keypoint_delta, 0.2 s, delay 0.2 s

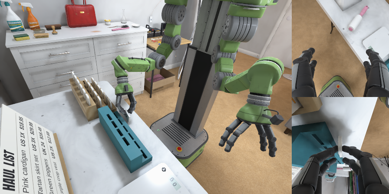R -68 552 602, 19 78 -60, 91 10 41, 4, tips 18 -10 146, 18 10 145, -18 13 146, -18 -19 147. L 359 424 309, -8 88 -47, -100 -8 4, 126, tips 18 74 147, 18 -74 147, -18 -74 147, -18 74 147. Base. Camera 611, 3 60 80, 100 -6 0

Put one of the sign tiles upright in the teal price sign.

R500469500504500502496499498t500509496i500490496m500500500r500500500 L500500500 B500500500
